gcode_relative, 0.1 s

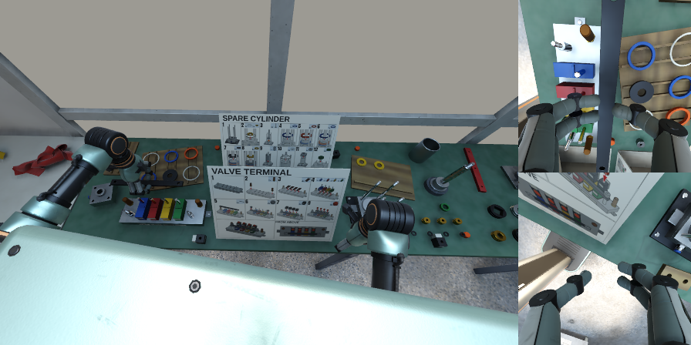R 309 -236 120, -1 1 -100, 64 -77 -1, 36, tips 0 -27 145, 12 27 147, -12 26 147. L 392 456 124, -2 1 -100, 99 14 -1, 14, tips 0 18 129, 12 -13 131, -12 -13 131. Base. Camera 126 9 787, 49 9 -86, 17 -99 0

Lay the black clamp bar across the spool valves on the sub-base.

T1 G91 G1 X-0.7 Y0.9 Z0.4 A0.0 B0.0 C0.0 S35.9
T2 G91 G1 X-0.9 Y1.0 Z-0.1 A0.0 B0.0 C0.0 S0.2
M100 (base) -0.8 0.4 0.0
